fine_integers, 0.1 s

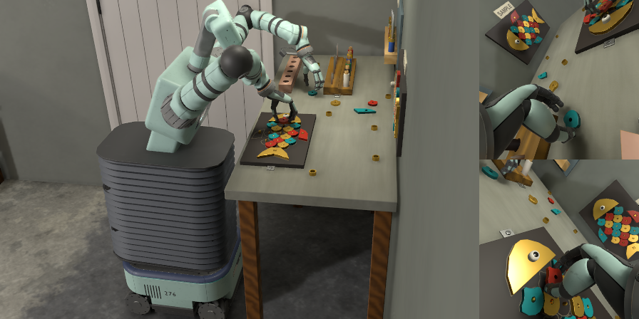R 443 -30 46, 0 0 -100, 98 18 0, 29, tips 12 18 105, 17 59 105, 3 61 105. L 504 286 36, -1 0 -100, -77 64 1, 41, tips 12 -12 104, 18 -66 105, 3 -66 105. Base. Camera 739 -1759 897, -22 84 -50, 97 22 -6
44274,-3030,4627,-20137,-24059,19,2910,1191,1821,10458,1748,5899,10518,302,6083,10506,50366,28600,3598,13240,-28437,-76,4126,1216,-1198,10430,1816,-6582,10525,323,-6586,10496,0,0,0

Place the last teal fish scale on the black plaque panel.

44228,-2918,4389,-19820,-24321,42,1414,1199,2659,10321,1701,5419,10425,341,5707,10414,50349,28487,3124,13111,-28483,-68,4132,1233,-1171,10423,1819,-6575,10528,299,-6629,10499,14,-11,4
